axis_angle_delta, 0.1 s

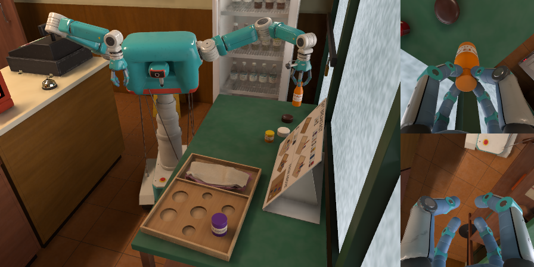R 329 -165 221, 0 -1 -100, 54 84 -1, 32, tips 0 -22 123, 23 0 123, 0 23 123, -23 0 123. L 294 725 175, -1 1 -100, -37 -93 0, 21, tips 0 16 123, 18 0 123, 0 -19 124, -17 0 123. Base. Camera 1736 236 841, -83 -1 -55, 0 100 -3

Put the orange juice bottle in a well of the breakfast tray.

right position: 0.0 0.0 0.0; gripper: 3.2; index: 0.0 0.0 0.1; middle: 0.0 0.0 0.0; ring: -0.1 0.0 0.0
left position: 4.0 -3.4 1.0; rotation: -0.54 -0.84 0.09 0.1; gripper: 0.6; thumb: 0.0 -1.7 -0.9; index: -2.4 0.0 -1.4; middle: 0.0 2.6 -1.5; ring: 2.4 0.0 -1.4
base: 0.0 0.0 0.0
